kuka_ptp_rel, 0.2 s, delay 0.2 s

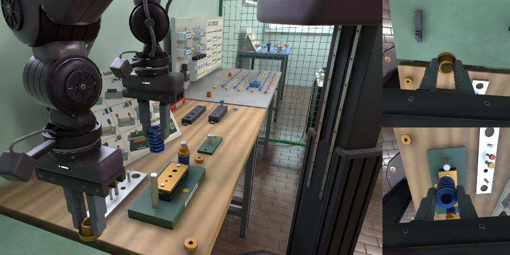R joints 89 1 -108 90 -72 -1 120, 398 60 205, -1 0 -100, 85 -52 0, 30. L joints 90 38 -122 85 -58 3 16, 510 239 146, 0 0 -100, 85 -52 0, 23. Torso joints 889. Base. Camera 422 571 427, -17 -90 -39, -98 19 0

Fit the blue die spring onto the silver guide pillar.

R: PTP_REL {A1 -0.24, A2 -0.12, A3 -0.12, A4 -0.29, A5 0.11, A6 -0.12, A7 -0.15}
R: GRIP(0.3)
L: PTP_REL {A1 -0.24, A2 -0.11, A3 -0.06, A4 -0.29, A5 0.22, A6 0.00, A7 -0.12}
L: GRIP(0.0)
SET_torso({t1 1.8})
